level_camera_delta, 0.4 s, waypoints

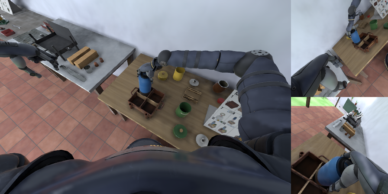R -2 505 433, 1 100 -1, -85 1 52, 86, tips 14 -5 125, 21 98 126, 4 95 125, -13 90 122, -28 90 109. L -423 303 304, 0 100 0, -71 0 -71, 53, tips 15 -13 125, 24 -80 126, 7 -81 126, -10 -40 66, -22 -39 59. Base. Head -5 60. Camera 705, 0 87 50, 100 0 0

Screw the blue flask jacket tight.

R500502500501582500485t502530503i499484502m501484499r500500500l500502500 L500500500500500500501t500500500i500500500m500500500r500500500l500500500 B500500500
